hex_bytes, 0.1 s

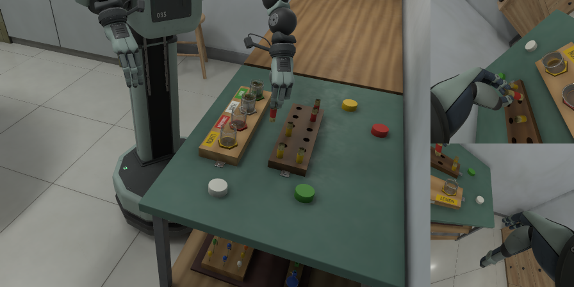R -191 436 839, 0 100 0, 48 0 -88, 81, tips 13 -10 103, 18 89 104, 3 90 105, -11 90 102. L 169 519 853, 0 100 1, -3 -1 100, 10, tips 13 -26 104, 20 -49 106, 5 -48 105, -9 -34 52. Base. Camera 667, 2 61 79, 100 -3 0

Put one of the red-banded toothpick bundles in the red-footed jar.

8008008008008008000008008008008008008008008008008008008009198627EC7FC7FFA00FFF800800800800800800800800800800800800800800800
